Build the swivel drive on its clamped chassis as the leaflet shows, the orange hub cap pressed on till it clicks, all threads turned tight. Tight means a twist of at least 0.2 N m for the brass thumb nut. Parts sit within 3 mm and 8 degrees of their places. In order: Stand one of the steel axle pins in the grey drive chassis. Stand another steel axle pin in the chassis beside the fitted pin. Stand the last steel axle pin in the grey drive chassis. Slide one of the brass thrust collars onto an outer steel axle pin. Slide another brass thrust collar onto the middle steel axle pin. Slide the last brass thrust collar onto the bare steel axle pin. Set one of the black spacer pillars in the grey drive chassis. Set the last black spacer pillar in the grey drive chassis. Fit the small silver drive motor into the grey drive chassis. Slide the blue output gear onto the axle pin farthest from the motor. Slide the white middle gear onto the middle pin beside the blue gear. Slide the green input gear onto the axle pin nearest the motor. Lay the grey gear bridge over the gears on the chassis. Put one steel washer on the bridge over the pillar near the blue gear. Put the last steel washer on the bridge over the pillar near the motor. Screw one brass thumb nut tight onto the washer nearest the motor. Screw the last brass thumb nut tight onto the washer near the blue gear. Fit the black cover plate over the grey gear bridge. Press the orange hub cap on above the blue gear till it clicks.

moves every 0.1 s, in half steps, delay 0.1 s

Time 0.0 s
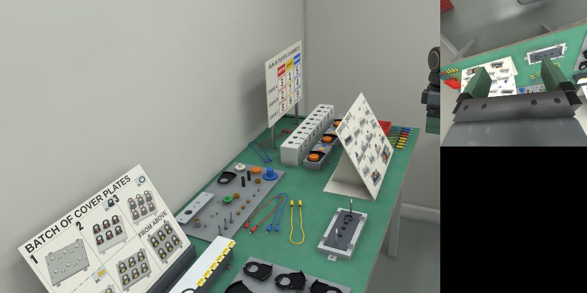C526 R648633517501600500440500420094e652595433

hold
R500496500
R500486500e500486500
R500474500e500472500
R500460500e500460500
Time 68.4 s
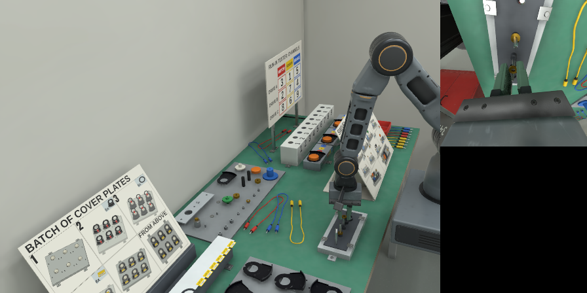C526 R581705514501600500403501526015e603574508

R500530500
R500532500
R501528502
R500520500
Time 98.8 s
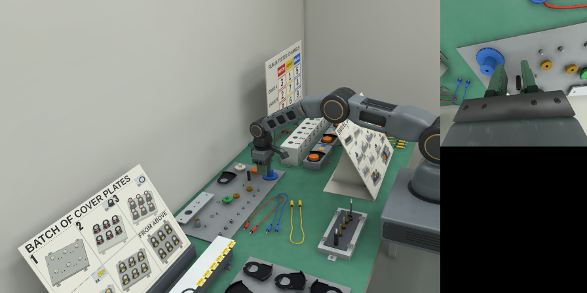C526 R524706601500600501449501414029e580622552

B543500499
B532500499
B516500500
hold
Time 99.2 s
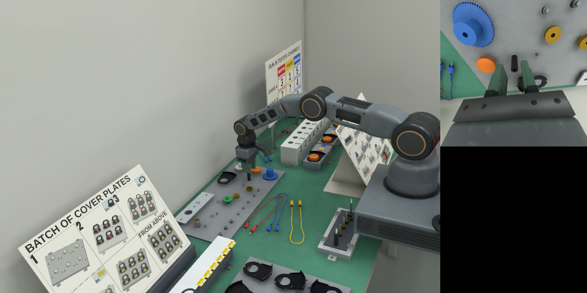C526 R510707610501600500449501414029e568622559

hold
hold
hold
hold
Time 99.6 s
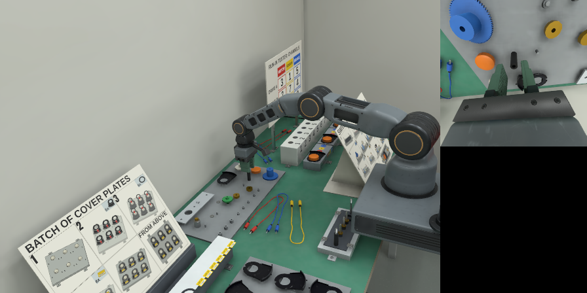C526 R510707610501600500449501414029e568622559

hold
hold
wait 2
R500516500
R500530500
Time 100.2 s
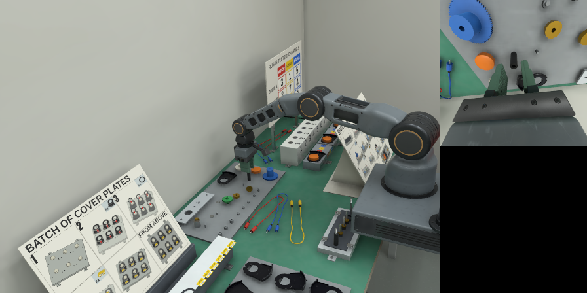C526 R510707610501600500449501414029e568623559

R500532500
R500526500
R500516500
hold
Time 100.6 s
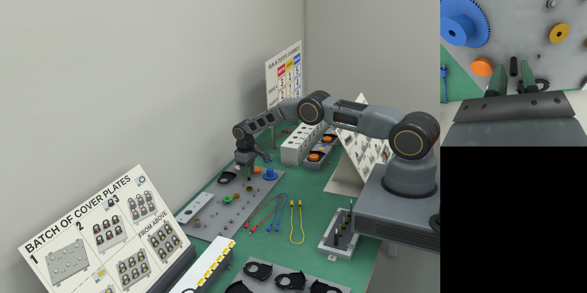C526 R510713610501600500449501414029e568628560

hold
R500498500500500500477
hold
R500500500
hold
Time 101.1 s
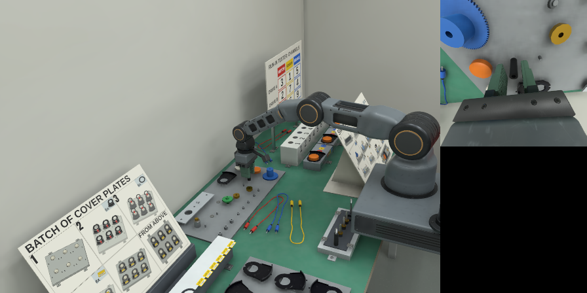C526 R510713610501600500449501414029e568628560

hold
hold
hold
hold
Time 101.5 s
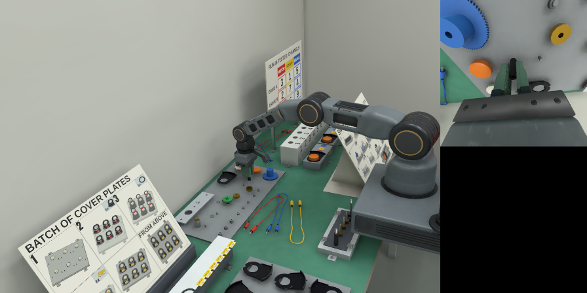C526 R510713610501600500449501414013e568628560

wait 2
R500486500
R500468500
R502446499
R506432495
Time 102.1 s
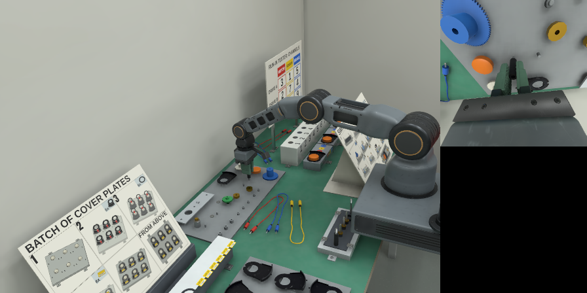C526 R510707610501600500449501414013e568623559

R521424478
R541428458
R559450439
R570472427
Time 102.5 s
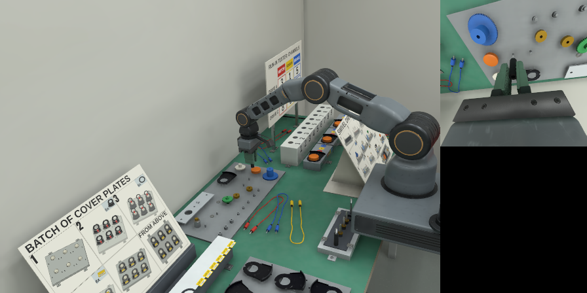C526 R517693602500600501449501414013e573601554

R573486422
R573488422
R575490421
R576490422
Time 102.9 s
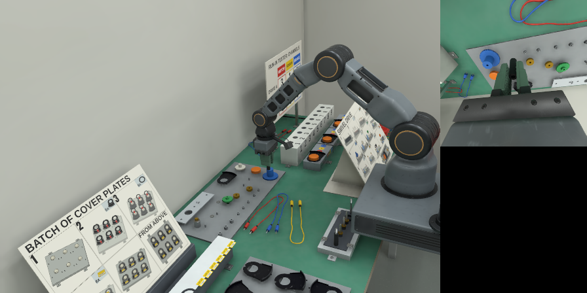C526 R533691585500600501449501414013e581583546

R576490422
R573488422
R573488422
R575490423
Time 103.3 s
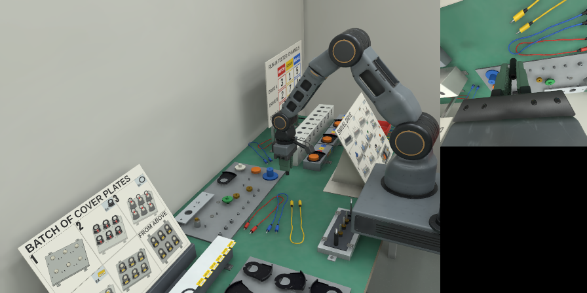C526 R548688568500600501449501414013e590572537

R573490425
R570490427
R562490436
R552494446
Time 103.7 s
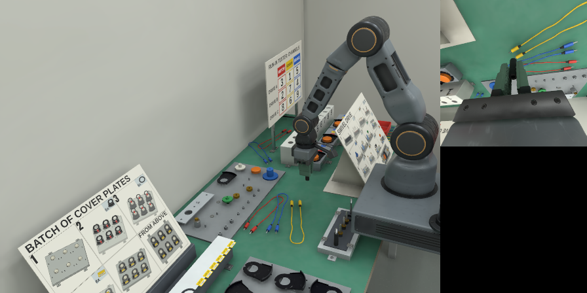C526 R562686553500600501449501414013e600564528

R542500457
R532508467
R518516481
R507520492
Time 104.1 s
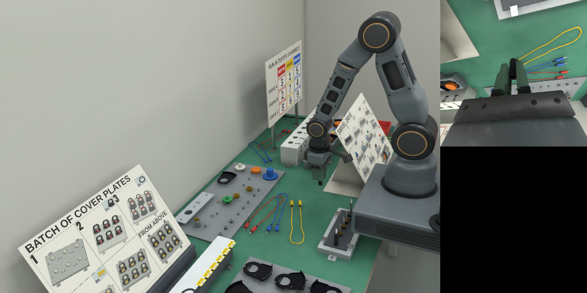C526 R569687545500600500449501414013e603562525

R500514500
hold
hold
hold
B496500500
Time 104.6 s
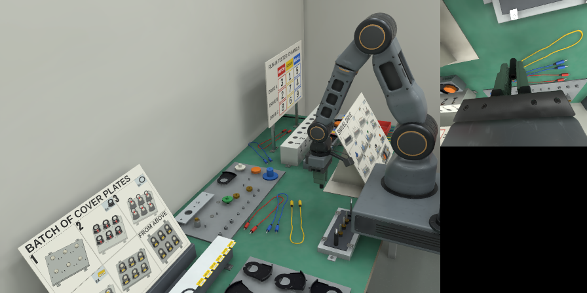C526 R569689545501600500449501414013e601563526

B483500500
B467500500
R505498496 B455500500
B451500500
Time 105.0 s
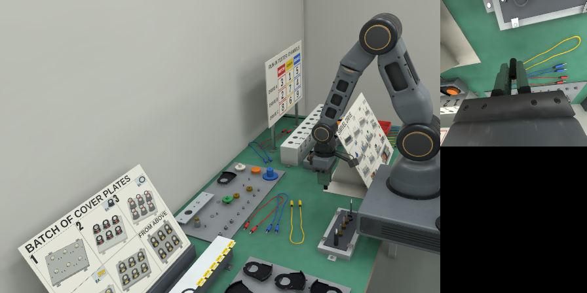C526 R577689541501600500449501414013e611563520

B456500500
B469500500
B486500500
hold
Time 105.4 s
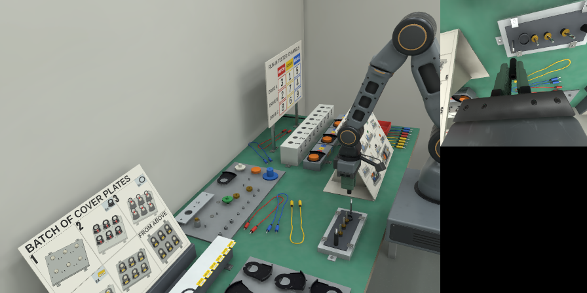C526 R592689532500600500449501414013e623563512

hold
hold
hold
hold
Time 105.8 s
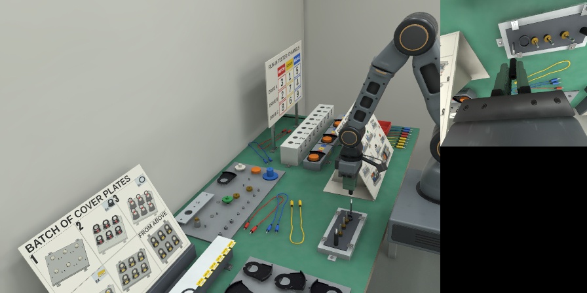C526 R591689532501600500449501414013e623563513

hold
hold
hold
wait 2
R502508499
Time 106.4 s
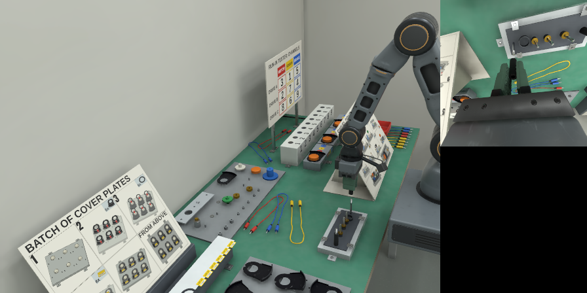C526 R591689532501600500449501414013e623563513

R502516499
R502520499
R502516499
hold
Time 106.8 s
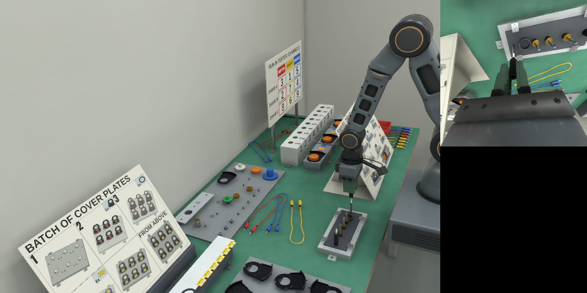C526 R591693532501600500449500414013e620565514

R502504499
R500506500
R500512500
R500520500
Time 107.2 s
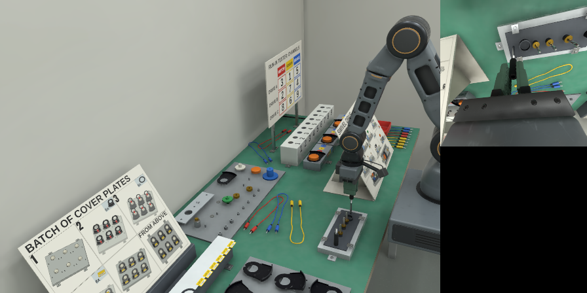C526 R591694532501600500449500414013e618566515

R500530500
R498538501
R500546500
R500546500
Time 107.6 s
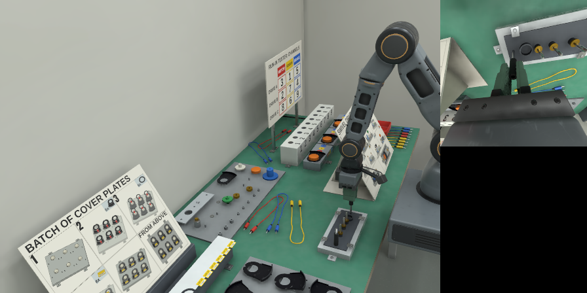C526 R591702532501600500449500414013e611571519

R500542500
R500532500
R500522500
R500510500
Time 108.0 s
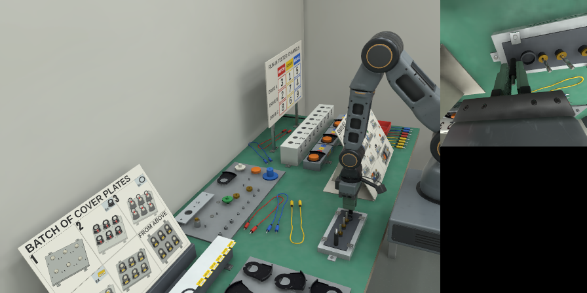C526 R591709532500600500449500414013e605576523

hold
R500502500
hold
R500502500500500500510
R500502500500500500508
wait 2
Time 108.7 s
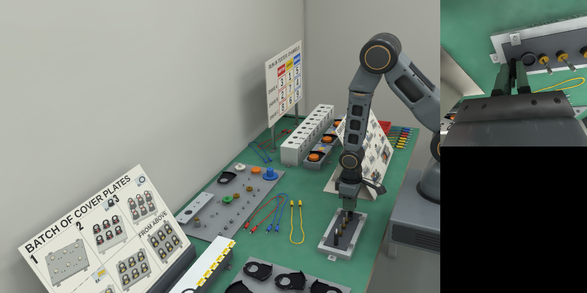C526 R591710532500600500449500414017e605577523

hold
hold
hold
hold
R500484500
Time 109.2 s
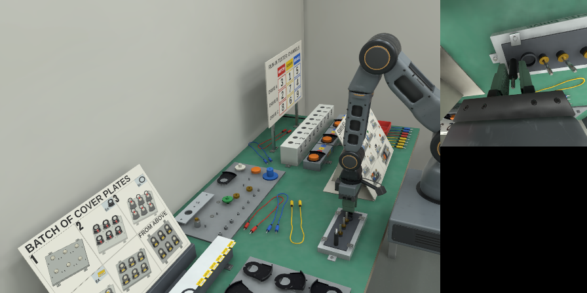C526 R591710532500600500449500414021e604577523

R500466500
R497442500500498500500
R486430498500494500518
R453436492500484500500
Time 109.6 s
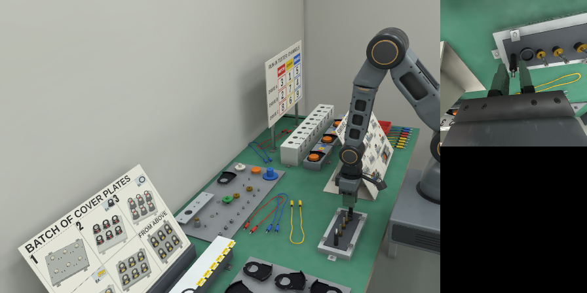C526 R591701532500600500450500413021e613569517

R422458485500476500500
R400486482500472500500
R393506480500472500500
R390514480500476500500
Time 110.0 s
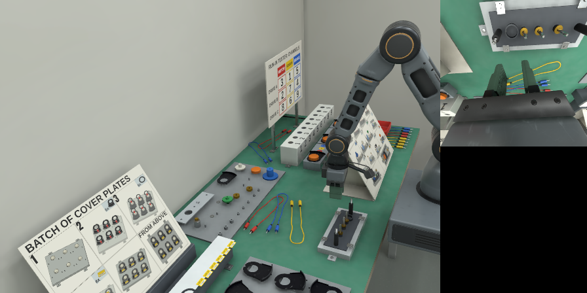C526 R574694529500600501466501406039e609570513

R390516480500478500500
R391516479498478501500
R390516480498478501500
R390516480498480501500
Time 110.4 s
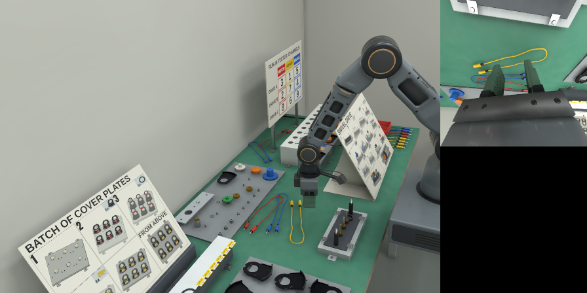C526 R550697525501600500482501402039e596580511

R390516480500480500500
R391516479501478502500
R393516480500478503500
R394516482498478501500
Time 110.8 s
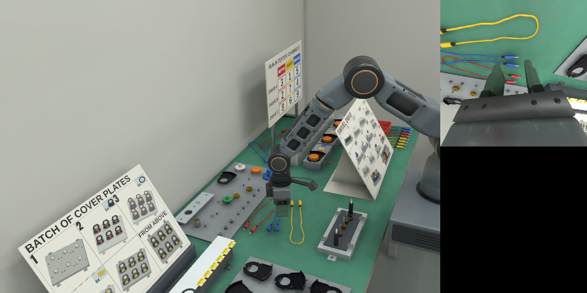C526 R527700521501600501498501400039e585593508

R397516482500478500500
R405514483501476502500
R416512484500476503500
R433514489498480501500
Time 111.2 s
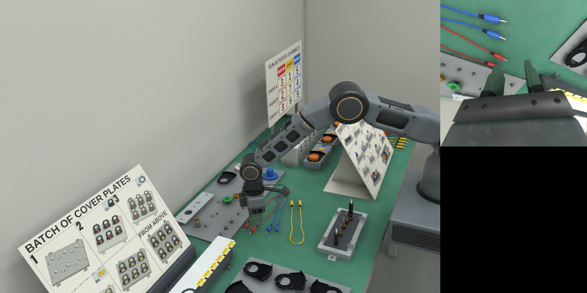C526 R506703517501600501514501401039e576610506

R448520492498484501500
R471524495501488502500
R489522499
R497514500
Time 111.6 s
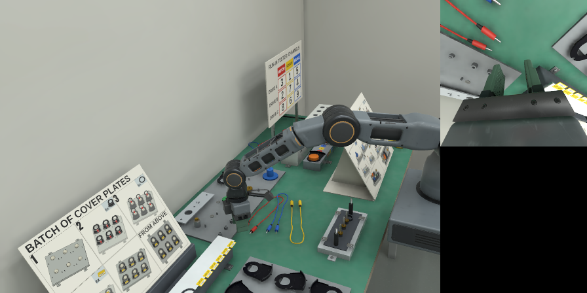C526 R497708516501600501525501403039e573622505

hold
hold
hold
B504500500
